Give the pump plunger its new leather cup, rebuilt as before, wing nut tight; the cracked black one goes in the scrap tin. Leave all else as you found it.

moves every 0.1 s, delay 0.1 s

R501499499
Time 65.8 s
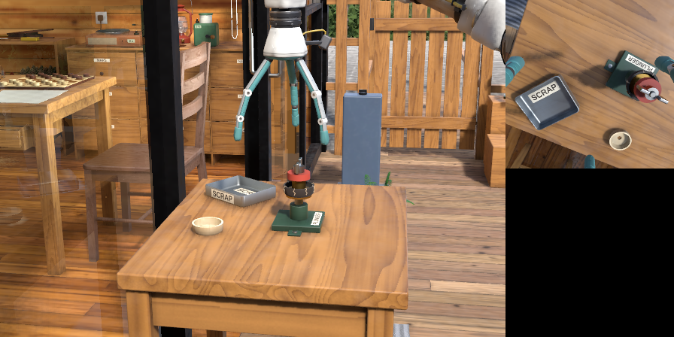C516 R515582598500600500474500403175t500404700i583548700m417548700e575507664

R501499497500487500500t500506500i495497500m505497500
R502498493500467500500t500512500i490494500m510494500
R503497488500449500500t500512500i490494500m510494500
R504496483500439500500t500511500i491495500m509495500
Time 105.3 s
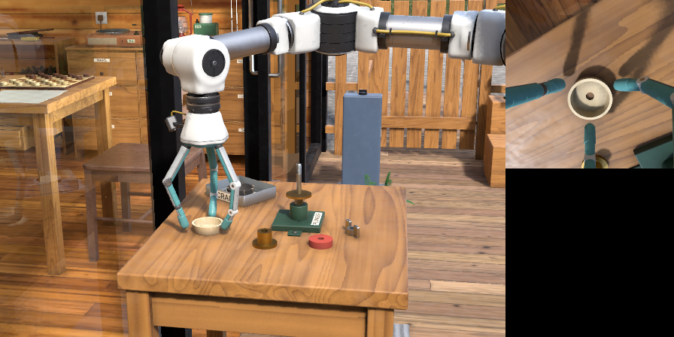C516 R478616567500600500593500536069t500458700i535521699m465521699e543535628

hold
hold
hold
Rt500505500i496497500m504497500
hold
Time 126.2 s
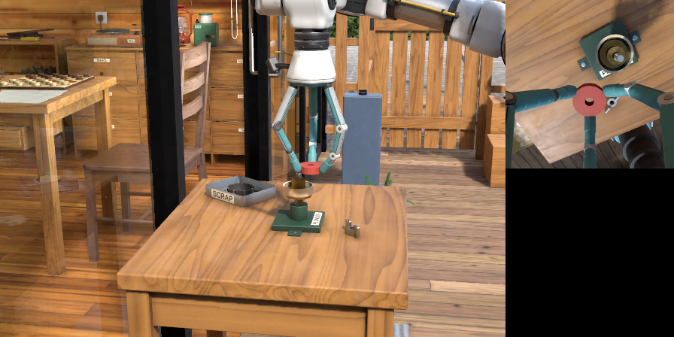C516 R524588561500600499593500536035t500476699i521512699m480512699e554516645

R491501531t500509498i486494496m513491495
R494505521
R497505511
hold
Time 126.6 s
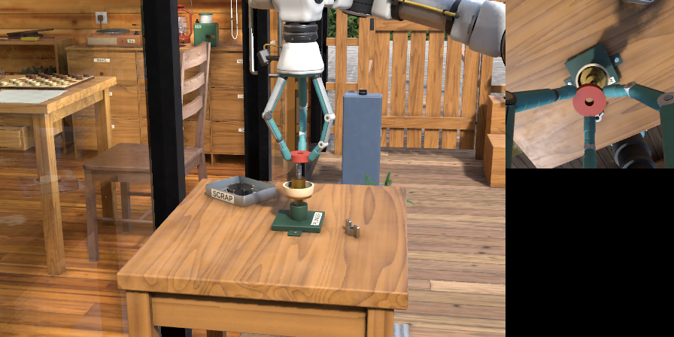C516 R520587573500600499593500536035t500476699i521513699m480511699e559518653

hold
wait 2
R501500500
R501501500i487493496m515492496
R501502500
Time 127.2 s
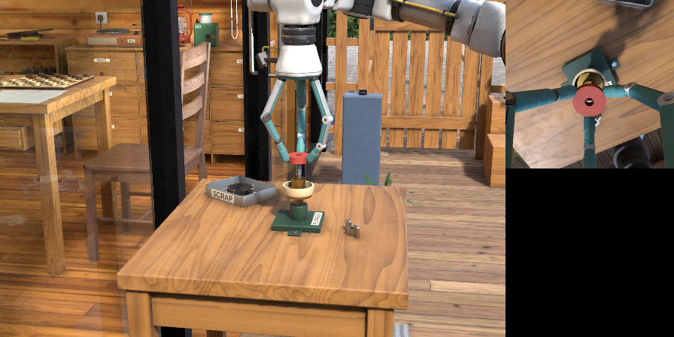C516 R520588574500600500593500537035t500476699i521513699m479511699e560518653

R500503499
R500505499
R501505499
R501504499
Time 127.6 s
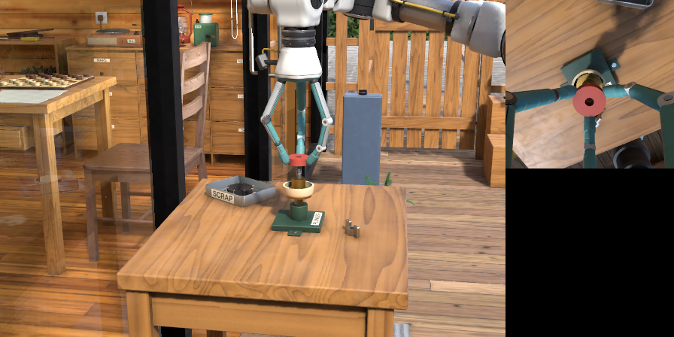C516 R520589575500600500593500536035t500476699i521513699m480512699e560519654

hold
hold
hold
hold
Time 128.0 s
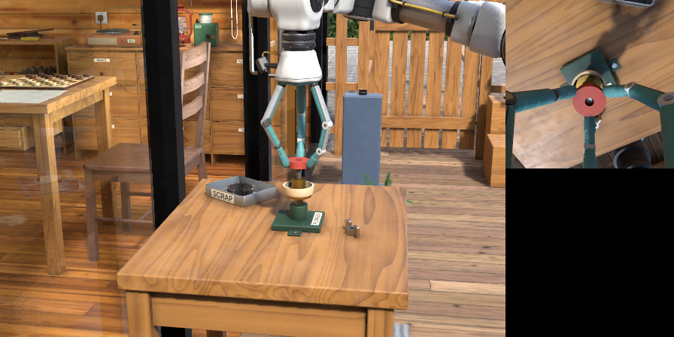C516 R520590575500600500593500537035t500476699i521513699m480512699e560520654

R501504499
R501509499
R501513499
R501514499
R501511499
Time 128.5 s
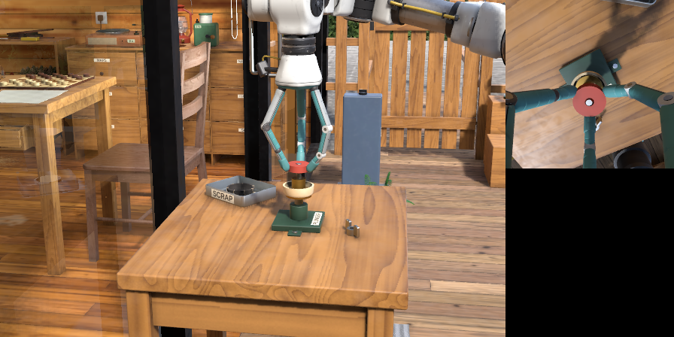C516 R520593575500600500593500537035t500476699i521513699m480512699e560521654

R501507499
hold
R500501499
hold
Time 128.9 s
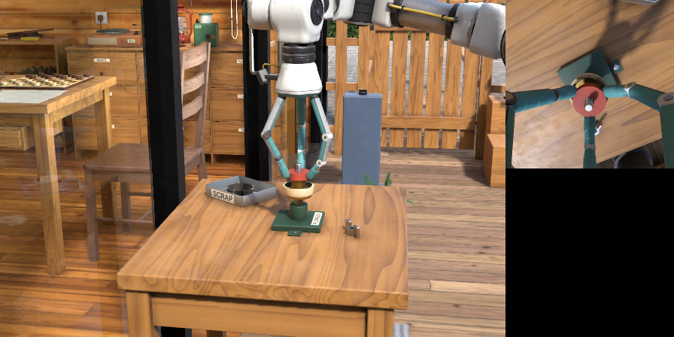C516 R520596575500600500593500536035t500476699i521513699m480512699e559523654

hold
Rt500506498i490495497m512494496
R501498499t500502499i497498499m504498499
Rt500499500i501500500m499500500
R501496499t500499500i501501500m499501500
R501489498t500498500i501501500m499501500
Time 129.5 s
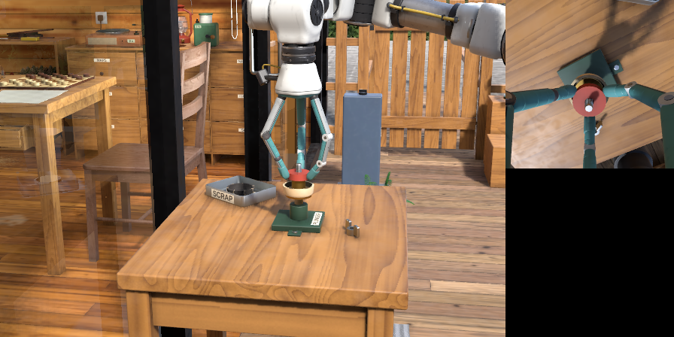C516 R520596575500600500593500537036t500475698i521513699m479512700e559523654

R502481497t500498500i502501500m498501500e503490501
R509473493500501500500t500496500i504502500m495503500e503483498
R518470488t500497501e503483498
R533476479500502500500t500497501e501484495
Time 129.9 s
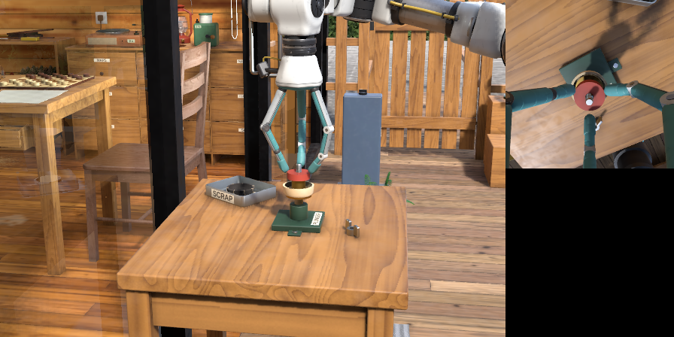C516 R521591574500600500593500536044t500472699i524515699m476514700e560520654

R544486471500503500500
R550503468i501500500
R548519468500503500500
R539536475500503499500
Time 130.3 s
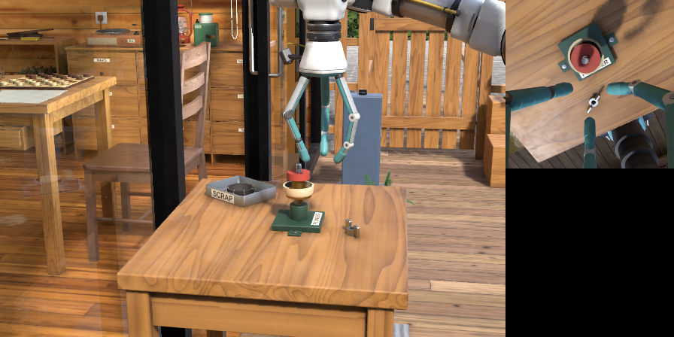C516 R532586566499600499594501534049t500469700i527516699m473516700e559515651

R528547482500503499500
R517550489
R510547494500502500500
R505537497
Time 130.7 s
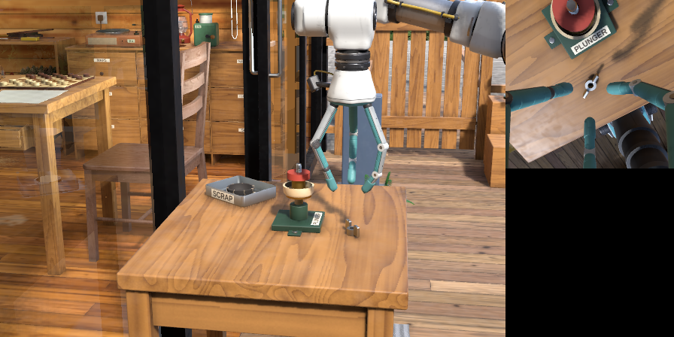C516 R542599560500600500595500531050t500469700i527516699m473516700e555520647

R503527498
R501516499
R501508499
hold
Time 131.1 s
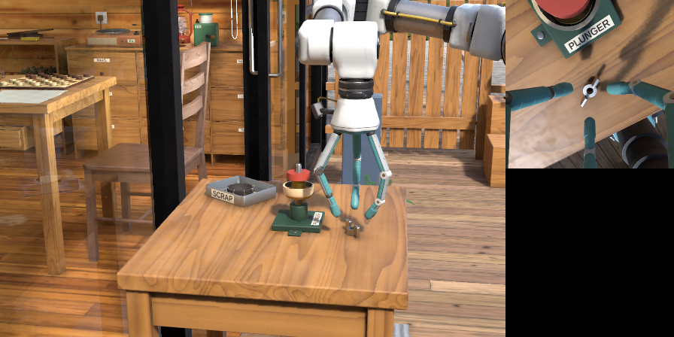C516 R543610559500600500595500530050t500469700i527516699m473516700e553526647

hold
hold
R501508499500499500500t500503500i498499501m503498500
R501516499t500505500i496498501m505497500e499508499
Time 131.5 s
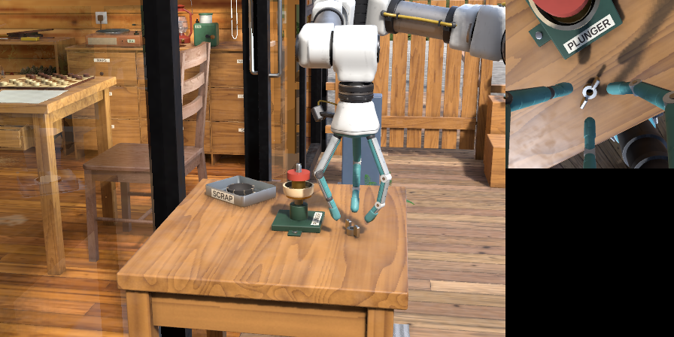C516 R543611559500600500595500530049t500469700i527516699m473516700e553526647

R500521499t500505500i496498500e499510501
R500520499500499500500t500503499i496498499m504498499
R501514499t500507498i491494497m509495497
Rt500500501i499499500m501500500
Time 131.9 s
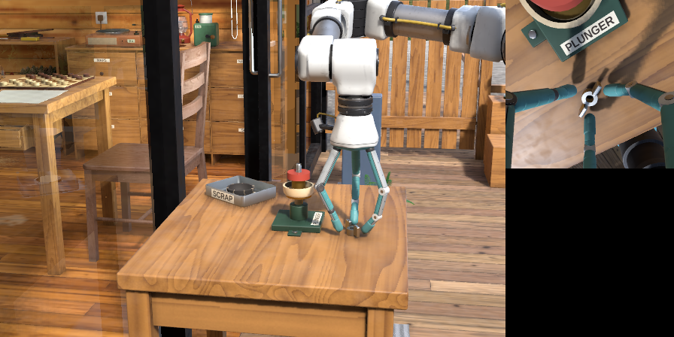C516 R543617559500600500595500531037t500475699i522513699m479512699e553529646

Rt500498501m498501501
hold
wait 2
Rt500503500i498499500m502499500
Rt500505500i496498500m504498500
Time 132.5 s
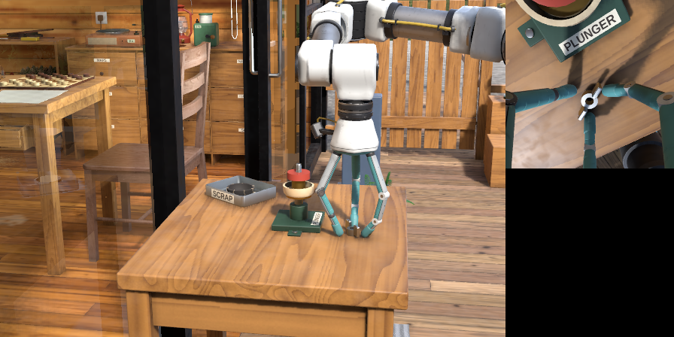C516 R543618559500600500595500531037t500475699i521512699m479512699e552530646

Rt500505500i496498500m504498500
Rt500505500i496498500m504498500
Rt500505500i496498500m504498500
Rt500505500i496498500m504498500
